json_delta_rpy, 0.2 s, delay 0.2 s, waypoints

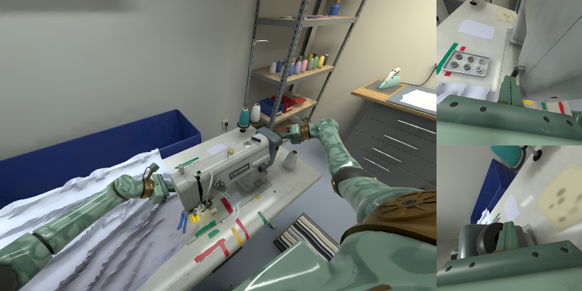R 515 -567 194, 70 50 -51, -2 -70 -71, 0. L 510 -66 118, 1 -82 -58, -100 -5 5, 0. Base. Head -28 42. Camera 126 -43 672, 66 -35 -67, -47 -88 0

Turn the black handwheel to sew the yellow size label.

{"right": {"position": {"x": -48.7, "y": 1.6, "z": 23.5}, "rotation": {"roll": 0.2, "pitch": 0.2, "yaw": 0.3}}, "left": {"position": {"x": -1.4, "y": 2.2, "z": 1.3}, "rotation": {"roll": -0.2, "pitch": 0.4, "yaw": 0.2}, "grip": 0.05}, "base": {"forward": 0.3, "left": 0.2, "turn_left": 0.1}}
